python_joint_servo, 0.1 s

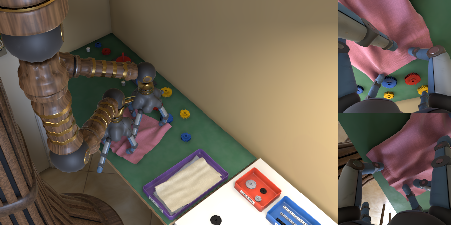R joints -75 -2 21 73 1 -71 103, 325 79 797, 0 1 -100, 65 -76 -1, 82, tips 0 -54 177, 137 0 165, 0 48 177, -141 0 162. L joints 47 -2 -55 72 -4 -69 -38, 493 171 798, 3 3 -100, -68 73 0, 105, tips 0 63 179, 146 0 157, 0 -61 178, -146 0 157. Torso joints 723. Base. Camera 21 -1018 2297, 29 59 -75, 91 -41 3
right.servo_j([-1.309, -0.043, 0.370, 1.282, 0.023, -1.237, 1.795])
right.gripper.move(0.082)
right.move_thumb(0.000, -0.054, 0.177)
right.move_index(0.137, 0.000, 0.165)
right.move_middle(0.000, 0.048, 0.177)
right.move_ring(-0.141, 0.000, 0.162)
left.servo_j([0.812, -0.039, -0.958, 1.265, -0.069, -1.212, -0.656])
left.gripper.move(0.105)
left.move_thumb(0.000, 0.063, 0.179)
left.move_index(0.146, 0.000, 0.157)
left.move_middle(0.000, -0.061, 0.178)
left.move_ring(-0.146, 0.000, 0.157)
torso.move(0.723)
base.move(0.000, 0.000, 0.000)

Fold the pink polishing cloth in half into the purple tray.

right.servo_j([-1.310, -0.041, 0.369, 1.273, 0.016, -1.233, 1.799])
right.gripper.move(0.104)
right.move_thumb(0.000, -0.062, 0.179)
right.move_index(0.146, 0.000, 0.158)
right.move_middle(0.000, 0.062, 0.179)
right.move_ring(-0.146, 0.000, 0.158)
left.servo_j([0.809, -0.032, -0.964, 1.256, -0.065, -1.210, -0.647])
left.gripper.move(0.103)
left.move_thumb(0.000, 0.059, 0.178)
left.move_index(0.144, 0.000, 0.159)
left.move_middle(0.000, -0.058, 0.178)
left.move_ring(-0.144, 0.000, 0.159)
